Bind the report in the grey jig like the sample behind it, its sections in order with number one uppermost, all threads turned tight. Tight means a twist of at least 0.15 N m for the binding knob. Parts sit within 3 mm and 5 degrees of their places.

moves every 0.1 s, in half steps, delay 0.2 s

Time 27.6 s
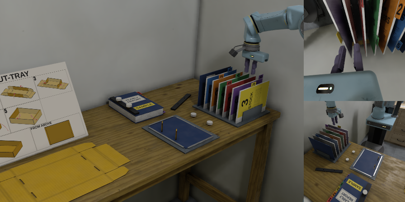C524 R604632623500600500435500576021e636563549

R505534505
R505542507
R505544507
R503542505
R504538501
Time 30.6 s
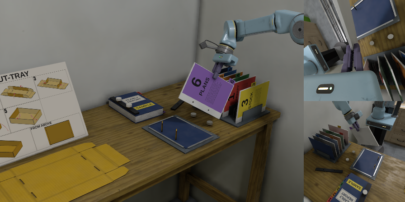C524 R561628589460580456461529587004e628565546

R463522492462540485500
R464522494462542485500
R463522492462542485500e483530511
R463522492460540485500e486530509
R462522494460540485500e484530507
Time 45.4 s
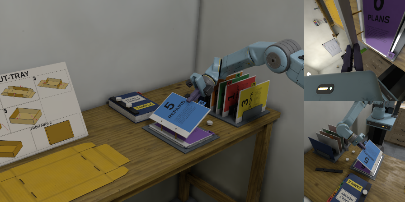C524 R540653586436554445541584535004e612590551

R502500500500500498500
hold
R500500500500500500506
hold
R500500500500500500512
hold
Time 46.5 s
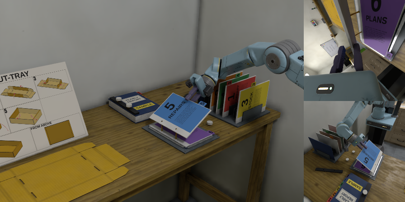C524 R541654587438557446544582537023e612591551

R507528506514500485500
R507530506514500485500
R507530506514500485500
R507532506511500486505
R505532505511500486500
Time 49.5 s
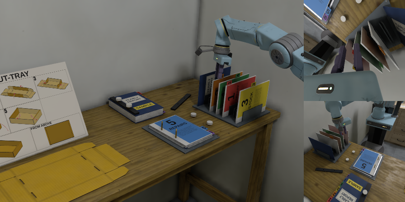C524 R573635618494599489481509598021e616585552

R562506563516450500500
R552506551515456499500
R535506536511470498500
R521502523506482499500
R510502510
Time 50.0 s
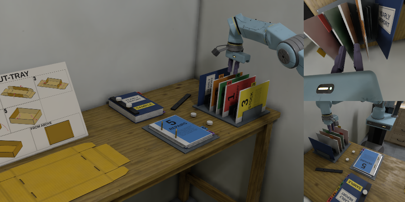C524 R590636635497600502439497579021e625588559

hold
hold
hold
R500506500
R498516500
R498530500
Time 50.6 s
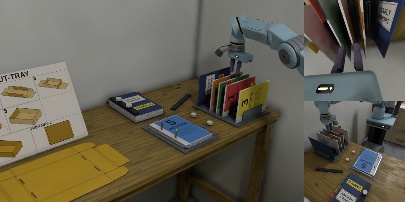C524 R592636637497600503435496576021e626589560

R498540498
R498540498
R498534498
R502526498
R505518497500500500479
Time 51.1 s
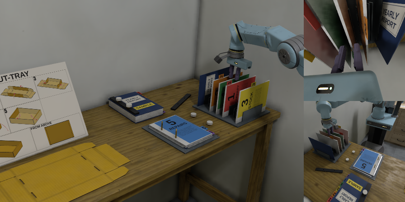C524 R591644636497600503435496576021e625589560

hold
hold
hold
hold
hold
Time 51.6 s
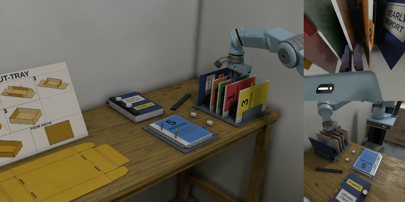C524 R592648636497600503435496576005e625588559

R498498502
R498488502
R500476502
R500462502
R500456502
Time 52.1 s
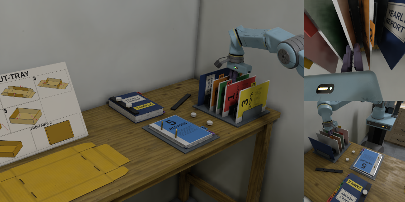C524 R592648635498600502435497576005e625588559

R500460502
R500466502
R502470498
R500470492502500502500
R479464473496498509500
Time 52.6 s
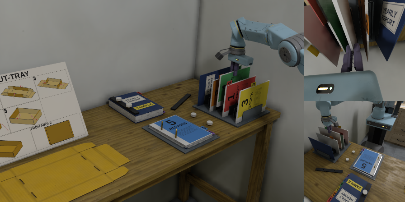C524 R592639635498600502435497576005e626587559

R453462453486498515500
R427462432479498522500
R411470421475498529500
R408472416473498531500
R408472418473500529500
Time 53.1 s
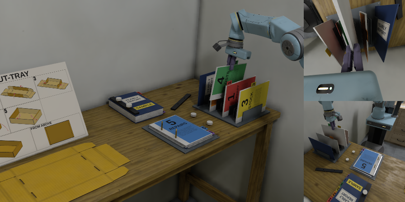C524 R583629626487599494435496576005e625580555

R416482428472506523500
R430490437470512516500
R447502451466522507500
R461512465466530498500
R469522475463536492500
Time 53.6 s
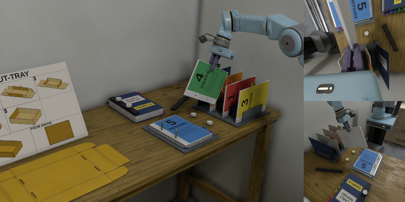C524 R561624607465590473437499578004e622576550

R474524480462538487500
R476526480462540485500
R476526480462540485500
R476526480462538485500
R475526482460538485500
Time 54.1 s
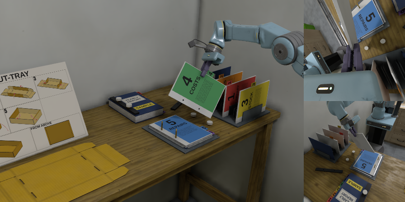C524 R551629598457579455469534589004e617584552

R475526482462540485500
R475524482462540485500
R475524482462538485500
R475526482462538485500
R475526482462540485500
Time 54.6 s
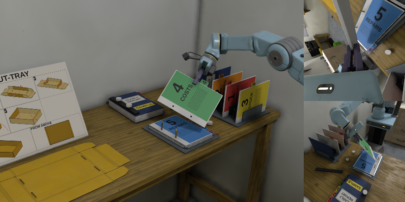C524 R545636593450568447505563577004e614589552

R475526484462538485500
R480528487472530490500
R488532491481520494500
R495526495490510498500
R498522500
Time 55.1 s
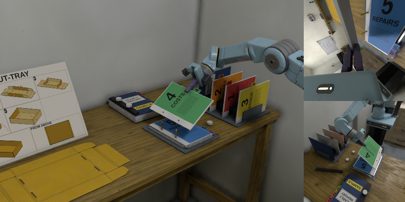C524 R537644588438556445539583541004e611590550

R500512500
hold
hold
hold
R500502500498500500500
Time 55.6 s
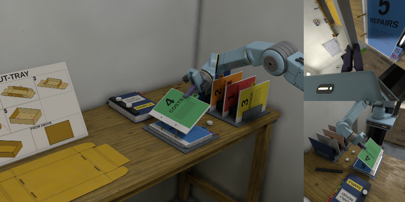C524 R537649587436555445541584536004e610592550

R500506500
R502510502
R502512502
R502514502
R502512502
R503510503
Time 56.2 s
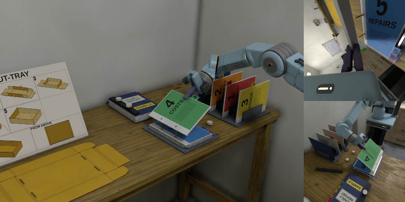C524 R537651588437554445541584535004e610593551

R505510503
R503508503
R503506503
hold
hold
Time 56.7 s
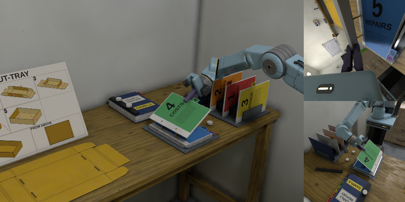C524 R538654588436554445541584535004e610595552

hold
R500500502500500498505
R500500500502500498511
hold
R500500500502500498511
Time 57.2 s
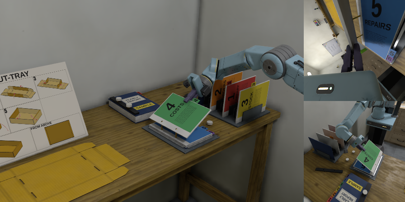C524 R538654588436554445541584535005e610596552

R502508502505500495500
R503514503508500492500
R507518506511500488500
R508522508514500485504
R508526508514500485500
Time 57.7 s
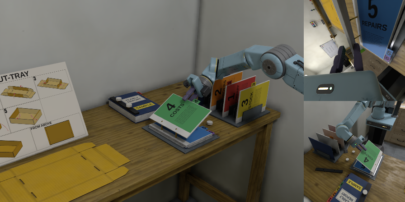C524 R538656589438558447544581538023e609595551

R508528508514500485500
R508530508512500484500
R507530506511500486505
R505530503511500486500
R505530503511500486500
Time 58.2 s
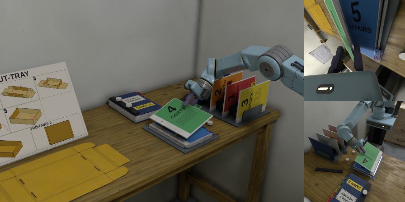C524 R541663591448573455555569547027e606596548

R502530502511500486500
R502530502511500488504
R502528502510500490500
R503526503508500490500
R505522503506500493500
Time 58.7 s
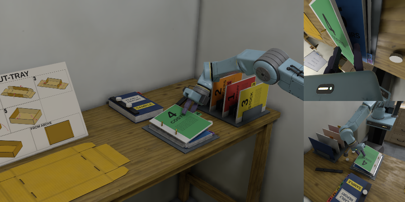C524 R542671592458583463563556554036e602598545

R505518505505500495500
R508512508
R512504509502500498503
R514488511503500497503
R514468511506498493500
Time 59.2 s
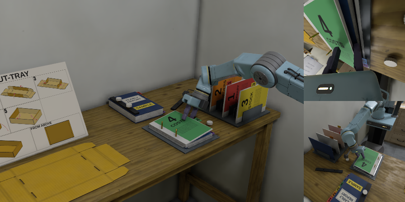C524 R543677593463587468566549557036e600600544

R520446511510492490500
R529426508517482489493
R545420508518466492500
R557422509515452495492
R565426512515446497500
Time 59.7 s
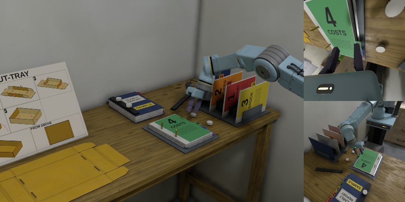C524 R548668596469591472566541563039e602592542

R567424513517444498496
R567426513516444500500
R570434518515444499497
R577446523515442497500
R584458529517442498500
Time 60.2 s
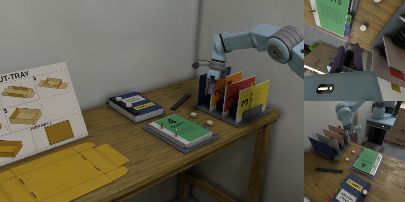C524 R564647599484596477531527591024e610576540

R591474535517444498500
R597486542515444497500
R600496547515446497500
R602504549515446499500
R596508546515450499500
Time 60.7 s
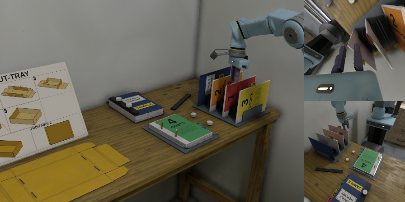C524 R586635607495599487479512597021e621564541

R579506540513460499500
R556504527509472498500
R533502516504482499500
R515502507
R505500503502498500500
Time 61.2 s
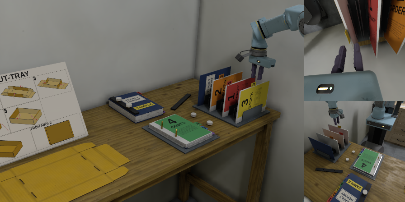C524 R612636619500600499438501578021e633560544

hold
hold
R500508500
R500516500
R500530502
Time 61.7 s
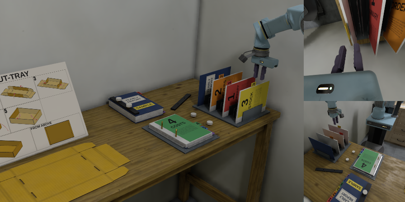C524 R614636620500600500434500575021e634559545

R502538502
R502542500
R502536498
R503526497
R503516497500500500479
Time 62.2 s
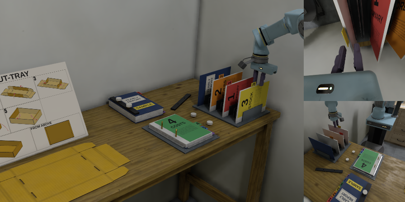C524 R614643621500600500434500576021e633562547

R503508497
R500502498
hold
hold
hold
